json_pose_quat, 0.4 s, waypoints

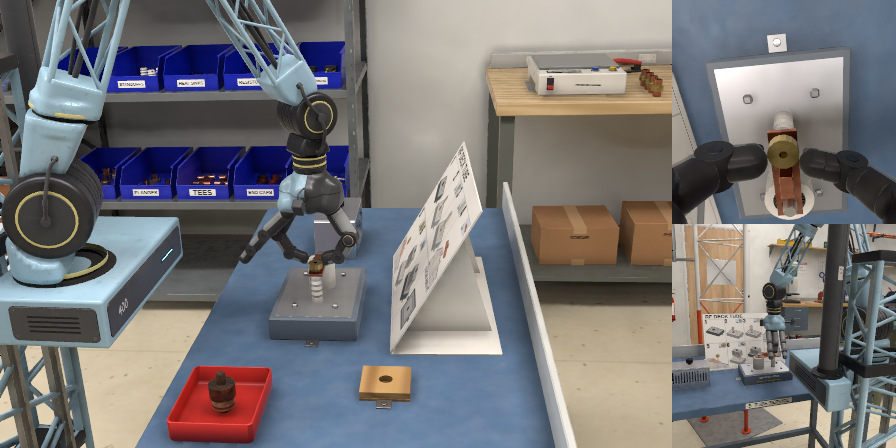R 429 219 925, 0 -1 -100, -99 12 0, 23, tips 0 -25 158, 30 124 157, 0 22 160, -30 125 157. Camera 684 -1120 1520, -15 92 -36, 99 14 -4
{"arm": {"position": [0.429, 0.219, 0.925], "rotation": [0.002, 0.664, -0.748, 0.002], "gripper": 0.023, "thumb": [0.000, -0.025, 0.158], "index": [0.030, 0.124, 0.157], "middle": [0.000, 0.022, 0.160], "ring": [-0.030, 0.125, 0.157]}}

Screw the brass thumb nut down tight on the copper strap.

{"arm": {"position": [0.428, 0.219, 0.923], "rotation": [0.002, 0.846, -0.533, 0.002], "thumb": [0.000, -0.024, 0.158]}}
